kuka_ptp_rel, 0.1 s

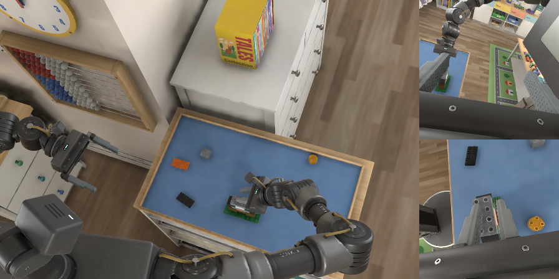R joints 46 61 -86 100 -30 9 -142, 430 -269 146, 13 68 -73, 98 -19 -1, 22. L joints 51 40 -33 136 -59 23 -93, 350 56 527, -27 -92 -28, -96 24 12, 110. Torso joints 927. Camera -5 -452 1615, 38 20 -90, 16 -98 -15

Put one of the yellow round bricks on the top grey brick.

R: PTP_REL {A1 1.55, A2 -1.03, A3 0.34, A4 -3.39, A5 -1.58, A6 1.92, A7 -0.09}
R: GRIP(51.5)
L: PTP_REL {A1 0.07, A2 -0.16, A3 -0.17, A4 -0.42, A5 -0.14, A6 0.03, A7 -0.27}
